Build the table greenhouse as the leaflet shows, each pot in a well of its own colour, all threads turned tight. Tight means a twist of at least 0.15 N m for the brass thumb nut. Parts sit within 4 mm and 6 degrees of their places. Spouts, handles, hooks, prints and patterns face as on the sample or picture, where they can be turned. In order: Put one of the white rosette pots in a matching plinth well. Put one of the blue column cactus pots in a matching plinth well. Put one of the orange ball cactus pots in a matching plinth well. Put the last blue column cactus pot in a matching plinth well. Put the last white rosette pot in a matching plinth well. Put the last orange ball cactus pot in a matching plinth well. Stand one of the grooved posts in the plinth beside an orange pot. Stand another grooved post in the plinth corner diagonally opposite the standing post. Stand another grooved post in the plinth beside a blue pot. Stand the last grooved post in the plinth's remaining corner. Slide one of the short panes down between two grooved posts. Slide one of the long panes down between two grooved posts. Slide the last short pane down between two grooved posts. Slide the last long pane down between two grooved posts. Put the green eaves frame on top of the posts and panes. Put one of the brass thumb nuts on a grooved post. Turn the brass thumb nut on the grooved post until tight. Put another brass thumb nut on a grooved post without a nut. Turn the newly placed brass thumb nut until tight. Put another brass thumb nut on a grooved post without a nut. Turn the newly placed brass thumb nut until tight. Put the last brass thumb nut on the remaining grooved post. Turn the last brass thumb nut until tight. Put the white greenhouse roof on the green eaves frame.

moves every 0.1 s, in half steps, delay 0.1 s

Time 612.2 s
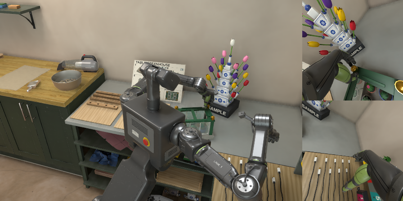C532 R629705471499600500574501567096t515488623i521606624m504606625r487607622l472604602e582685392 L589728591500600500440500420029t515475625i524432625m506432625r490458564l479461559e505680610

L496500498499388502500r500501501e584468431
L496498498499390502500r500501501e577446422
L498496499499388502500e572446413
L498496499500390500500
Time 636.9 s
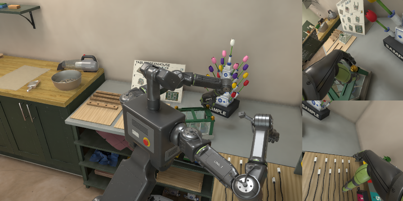C532 R629705472499600500574501567096t515488623i521606624m504606625r487607622l472604602e582685392 L589728591500600500578501437026t515474625i524433625m506433625r490460566l479461559e534672579

L500500500500518500500t500495500i500505500m500505500
L498500499500550500500t500496499i500502500m500502500e475502537
L498498499500584500500m500501499r500500498l500500498
L497498501501604498500t500495499i499503499m500503499r500500497e446468562
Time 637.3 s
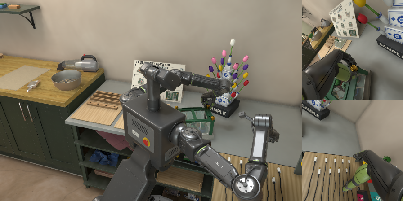C532 R629705471499600500574501567096t515488623i521606624m504606625r487607622l472604602e582685392 L590729591499600500558501419019t516470625i524437626m506436626r490460566l479461559e532672583

L496498500501608498500l501500497
L494498498500610500500r500500497
L494498498500608500500t499495499i500502500r500499498l500499498
L496498498500608500500
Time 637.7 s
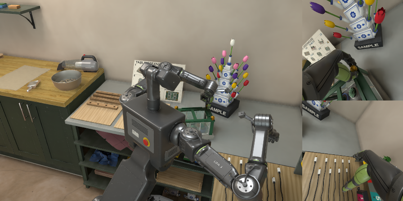C532 R629705472499600500574501567096t515488623i521606624m504606625r487607622l472604602e582685392 L589729591500600500471500404018t516470625i523437625m506436625r490459561l479460556e514666601

L496498498500610500500
L496498500500608500500e422514550
L496498500500604500500t498496499i500502499m500502499
L496498498500598500500
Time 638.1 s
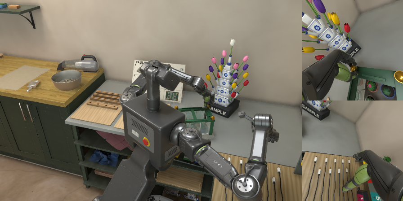C532 R628705472499600500574501567096t515488623i521606624m504606625r487607622l472604602e582685392 L589729590499600501411500454018t516470625i524437626m506436625r491459561l478460555e498669611

L498498499500586500500
L499498502500580500500e479524513
L499498502500578500500
L497496501500578500500t498495499
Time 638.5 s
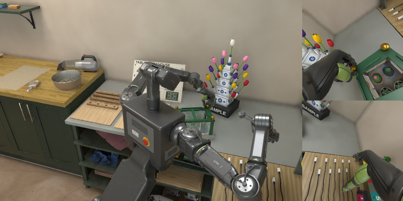C532 R628705472499600500574501567096t515488623i521606624m504606625r487607622l472604602e581685392 L589729590499600501401499514018t516470625i524438625m506437625r491459561l478460555e493675615

L497498501500580500500e517568501
L498498504500586500500e541586491
L498500506500594500500
L498500504500600500500t495495498m500501500
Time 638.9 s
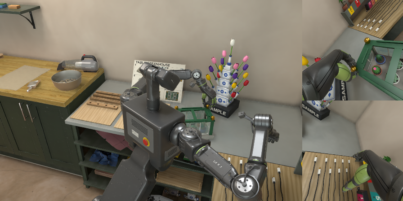C532 R628705471499600500574501567096t515488623i521606624m504606625r487607622l472604602e582686392 L589729591499600500428499569017t519470625i524438625m506437625r491459561l478460555e500689613

L499500502500604500500
L499500502500576500500
L498498499500532500500
L496498498502508501500
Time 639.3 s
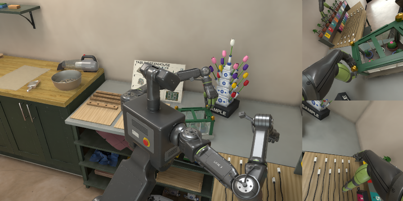C532 R629705472499600500574501567096t515488623i521606624m504606625r487607622l472604602e582686392 L589729591500600499472501596018t515470624i524438625m506438625r491459561l478460555e513690605

hold
Lt498496499
L496498500502496501500t500498500i500501500
L495498502502488501500t500501500i500499500m500499500
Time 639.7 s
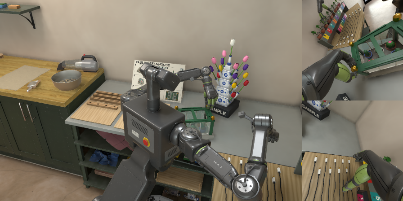C532 R629705472499600500574501567096t515488623i521606624m504606625r487607622l472604602e582686392 L589729591500600500471500596018t515471625i524438625m506438625r491459561l478460555e513690605

L497500503502454501500t500503500i500497500m500497500
L497500503500416500500t500504500i500495500m500495500
L493498501498402499500
L494498499498404499500m500497500r500500502l500500501e432484532
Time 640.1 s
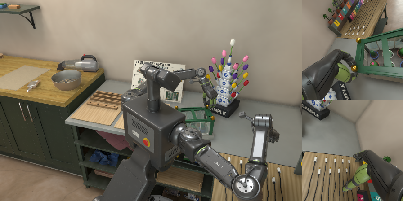C532 R629705472499600500574501567096t515488623i521606624m504606625r487607622l472604602e582686392 L589729591499600501434499575025t515474625i524434625m506434625r491459561l478460555e505691611

L497496497500408500500r500501503l500501502
L500496496499410497500l501501503
L499500497499414497500r499500502
L498498499498414499500r500500502l500500502
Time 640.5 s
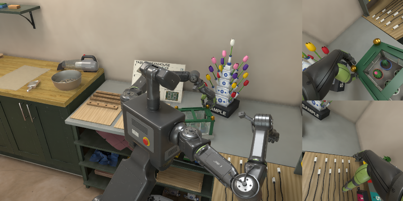C532 R629705471499600500574501567096t515488623i521606624m504606625r487607622l472604602e581685392 L589729591500600501401500510028t515475625i524432625m506432625r490460564l479461558e492685616

L497498501498412499500r500500502
L497498501500408500500l500500501
L497496501500400500500
L498496499498390499500
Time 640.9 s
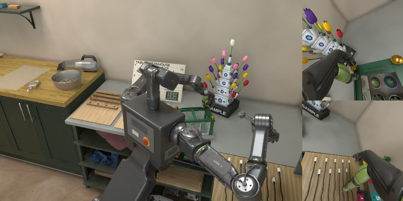C532 R628705472499600500574501567096t515488623i521606624m504606625r487607622l472604602e581685392 L589729591499600500416500445028t515475625i524432625m506432625r490460566l479461559e500681613

L500498500500388500500
L499498502500388500500e587492444
L498500499500390500500e585474434
L496498498499390502500e578448424
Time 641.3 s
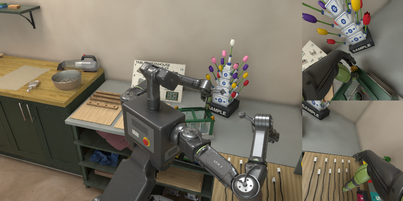C532 R629705472499600500574501567096t515488623i521606624m504606625r487607622l472604602e581685392 L589729591500600500474500403028t515475625i524432625m506432625r490460566l479461559e513680605

L496496498499388502500e574440414
L497494501500388500500
L497498501500390500500e563510423
L497502501499408502500e552506424
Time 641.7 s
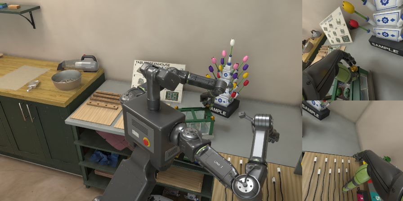C532 R629705471499600500574501567096t515488623i521606624m504606625r487607622l472604602e582685392 L589728591500600500554500416028t515475625i524432625m506432625r490460566l479461559e528672589

L500496500500450500500
L498494499501486498500
hold
hold
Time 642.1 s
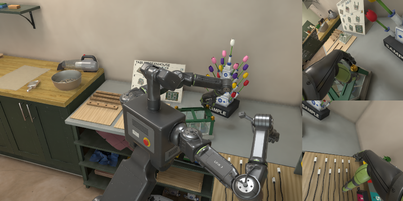C532 R628705472499600500574501567096t515488623i521606624m504606625r487607622l472604602e582685392 L589728591499600501578501437028t515475625i524432625m506432625r490460566l479461559e534672580

hold
L497500501500506500500t500495500i500504500m500503500
L496500500500518500500t500494500i500505500m500505500
L494498499500550500500e475498539
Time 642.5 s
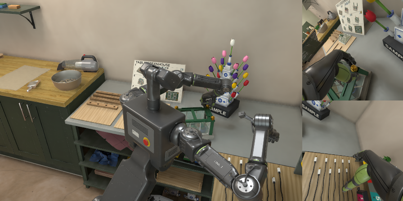C532 R629705472499600500574501567096t515488623i521606624m504606625r487607622l472604602e582685392 L589729591499600501576501435024t515473625i524434625m506433625r490460566l479461559e534672580

L496496498501582498500t500497499m500501500e459472550
L497498501501598498500t500496498i499502499m500500499r500500498l500500498e449450548
L496498500500600500500t500495498i499504499m500502499r500500497
L496498498499598502500t500496499i499503499l501500497
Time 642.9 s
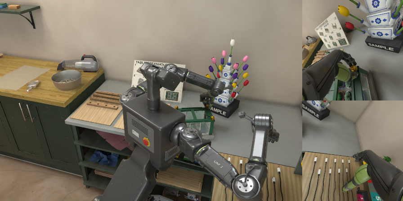C532 R628705472499600500574501567096t515488623i521606624m504606625r487607622l472604602e582685392 L589729591500600501516501401018t516470624i524437625m506436625r490460564l478461558e523664592

L496498498500600500500r500500497
L496498498500602500500t497496500l500499498
L496498498500602500500r500499498
L496498500500602500500e426510551
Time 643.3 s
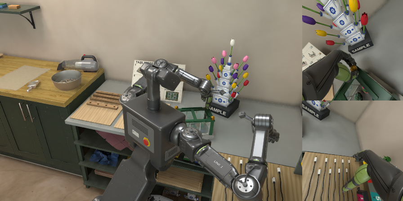C532 R629705472499600500574501567096t515488623i521606624m504606625r487607622l472604602e582685392 L589729591499600501444500417018t516469625i524437625m506437625r490459561l479460555e508664604

L498498499500594500500
L499496497501558498500
L498498499499522497500
hold
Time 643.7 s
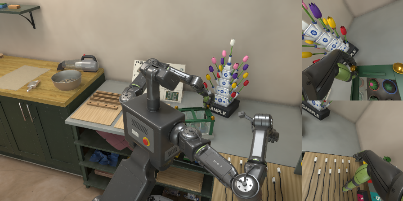C532 R628705472499600500574501567096t515488623i521606624m504606625r487607622l472604602e581685392 L589729590500600501414500450018t516469625i523437625m506436625r490459561l478460555e499666610

hold
L497498503500500500500
hold
L495498502500502500500
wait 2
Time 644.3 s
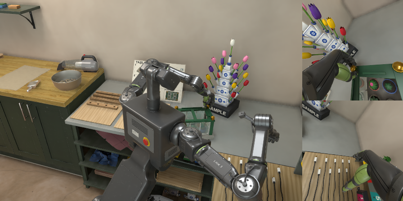C532 R629705471499600500574501567096t515488623i521606624m504606625r487607622l472604602e581685392 L589729590500600500413500451018t516469625i523437625m506436625r490459561l478460555e498666611

Lt497493497i500503499m500503499
L497498503500502500500t498481493i499509497m500509497
Lt500469487i498516495m499515494r499500499l500500499
L497498503500506500500t502460480i497520492m499519491r499499497l500499498
L497498503500524500500t502460479i497520492m499519490
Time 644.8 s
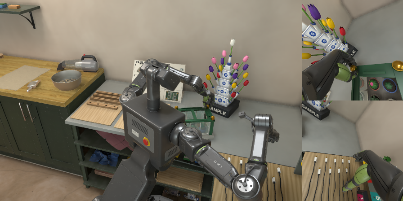C532 R629705471499600500574501567096t515488623i521606624m504606625r487607622l472604602e581685392 L589729590500600500412500452014t517467624i524439625m506438625r490459560l478460555e498667611

L496496505500538500500t501462480r500499497l501499498
L498496506500528500500t500466483i496515494m500518491l500499498
L498496504t497471486i496512495m501515493r500499498
Lt496475489i496510497m501513495l500500499
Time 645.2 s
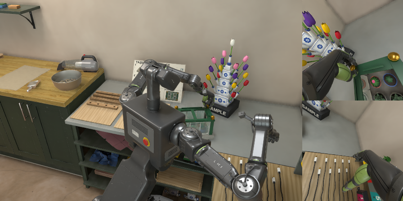C532 R628705472499600500574501567096t515488623i521606624m504606625r487607622l472604602e581685392 L588729591499600500405500469011t519465624i525441624m504438624r490458557l478458552e495668613

L499496502501502498500t495477491i497509497m502512495
Lt494480492i497508497m501511496
Lt494482493i498508497m501510496
L497498501500504500500t493485495i498506498m501508497
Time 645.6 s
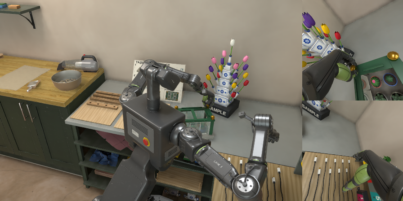C532 R628705471499600500574501567096t515488623i521606624m504606625r487607622l472604602e581685392 L588729591500600500405500470013t517466624i524440625m505437625r490457556l478458551e494668613

L497498501500516500500e496498500
L498498504500526500500
L498498504500520500500t494483494m500510496
L498498504500510500500
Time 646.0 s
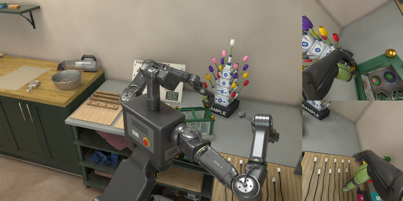C532 R628705471499600500574501567096t515488623i521606624m504606625r487607622l472604602e582685392 L588729591500600500402500482014t516468624i524440625m506437625r490457556l478458551e493669613

hold
hold
L498498504500524500500t494482493m501511496
L498498504500544500500
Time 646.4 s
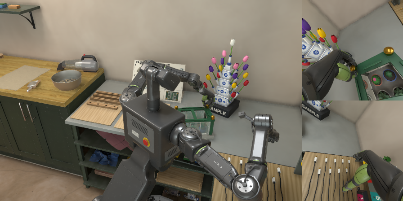C532 R628705471499600500574501567096t515488623i521606624m504606625r487607622l472604602e582685392 L588729591500600500401500484014t516467624i524440625m505437625r490457556l478458551e493669613

L498498504501532498500
L498498504501514498500
Lt494480492i499508497m500510495
Lt493480492
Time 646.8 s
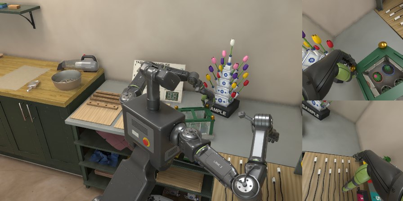C532 R628705472499600500574501567096t515488623i521606624m504606625r487607622l472604602e582685392 L588729591500600500400500505015t516468624i524440625m506437625r490457556l478458551e492672615

L499498502500504500500m500511495
L498498504500524500500t494477491i498508497m500512495
L498500504500542500500t494475490i497509497m500513494
L498500504500532500500i497510496e504514502
